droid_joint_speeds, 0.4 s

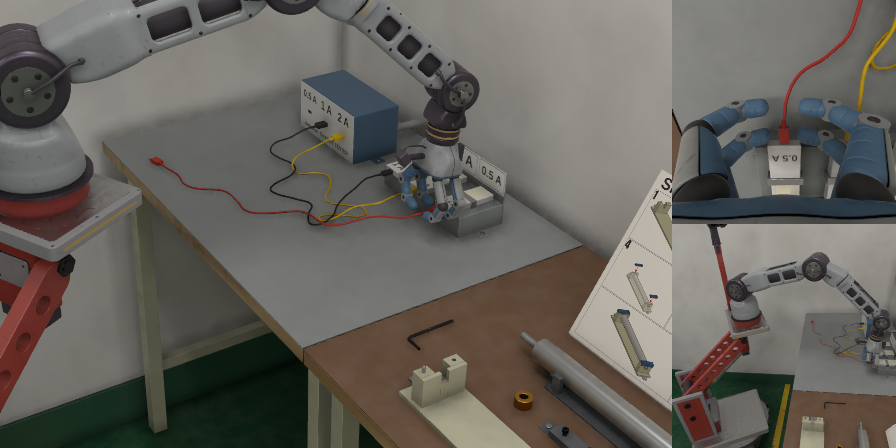R joints 40 68 65 -2 54 -101, 730 -436 45, -11 6 -99, 46 89 0, 29, tips 19 -22 131, 18 23 130, -18 23 130, -18 -23 131. Torso joints 527. Base. Camera -879 -1163 1096, 74 42 -52, 51 -86 2

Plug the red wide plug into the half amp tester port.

[-0.08, -0.28, 0.38, -0.01, -0.11, -0.05, 0.78, 0.000, 0.000, 0.000, 0.000, 0.000, 0.000, 0.000, 0.000, 0.000, 0.000, 0.000, 0.000, 0.000, 0.000, 0.000, 0.000]
